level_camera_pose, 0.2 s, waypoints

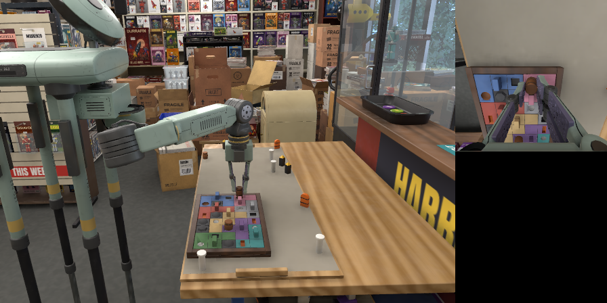R 27 479 1006, 0 100 0, 100 0 0, 21. Base. Camera 550, -1 34 94, 100 2 0
R507620501500600500600500500021 B500500500

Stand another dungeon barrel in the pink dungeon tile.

R507621501500600500600500500010
